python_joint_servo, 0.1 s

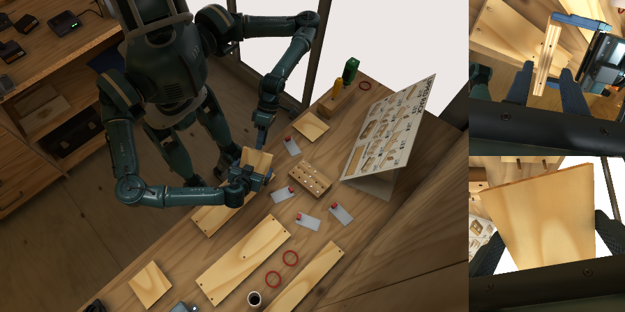R joints 76 32 -88 80 -47 66 98, 454 -10 162, -34 74 -58, -91 -42 0, 110. L joints 91 45 -89 120 -95 57 -78, 434 45 234, 25 -52 -82, 35 -74 58, 34. Torso joints 437. Base. Camera 823 -349 1147, -40 28 -87, 68 72 -8
right.servo_j([1.323, 0.554, -1.535, 1.402, -0.819, 1.151, 1.718])
right.gripper.move(0.110)
left.servo_j([1.590, 0.794, -1.552, 2.088, -1.658, 0.988, -1.370])
left.gripper.move(0.034)
torso.move(0.437)
base.move(0.000, 0.000, 0.000)

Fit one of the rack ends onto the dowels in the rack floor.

right.servo_j([1.323, 0.553, -1.534, 1.398, -0.818, 1.154, 1.716])
right.gripper.move(0.100)
left.servo_j([1.536, 0.735, -1.585, 2.055, -1.747, 0.948, -1.334])
